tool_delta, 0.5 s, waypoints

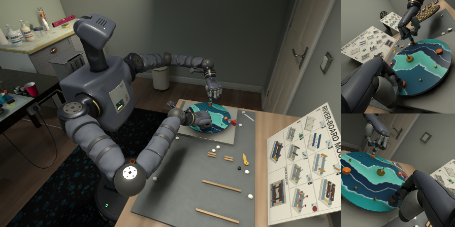R 129 664 696, 25 94 22, 85 -32 42, 0, tips 21 44 80, 17 47 124, 6 44 75, -10 40 66, -23 39 60. L 196 663 887, 0 95 -32, -18 31 93, 0, tips 21 -44 81, 17 -48 125, 6 -43 75, -10 -40 67, -22 -39 59. Base. Camera 742, -3 64 77, 100 5 0

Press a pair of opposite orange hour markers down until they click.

R493491525504500501500t500500500i500503500m500500500r500500500l500500500 L494510524497502500500t500500500i500500500m500500500r500500500l500500500 B500500500
